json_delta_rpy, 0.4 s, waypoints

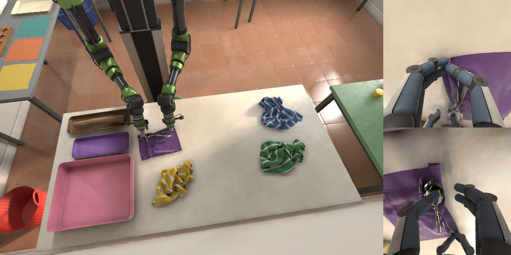R 440 -64 26, 0 0 -100, -100 0 0, 28, tips 0 -23 146, 12 22 147, -12 22 147. L 429 103 14, -9 0 -100, 100 1 -9, 0, tips 0 5 142, 12 -6 144, -12 -6 144. Base. Camera 960 175 1057, -44 5 -90, 14 99 -1

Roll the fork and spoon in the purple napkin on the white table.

{"right": {"position": {"x": 17.6, "y": 0.4, "z": -0.6}, "grip": 0.23, "thumb": {"thumb_x": 0.0, "thumb_y": -0.3, "thumb_z": 0.1}, "index": {"index_x": 0.0, "index_y": -0.1, "index_z": 0.1}, "middle": {"middle_x": 0.0, "middle_y": -0.1, "middle_z": 0.1}}, "left": {"position": {"x": -1.3, "y": 0.4, "z": -2.6}, "rotation": {"roll": 0.0, "pitch": 0.2, "yaw": 0.0}, "thumb": {"thumb_x": 0.0, "thumb_y": -6.8, "thumb_z": -3.1}, "index": {"index_x": 0.0, "index_y": 6.5, "index_z": -2.3}, "middle": {"middle_x": 0.0, "middle_y": 5.7, "middle_z": -2.2}}, "base": {"forward": -0.1, "left": 0.0, "turn_left": 0.0}}
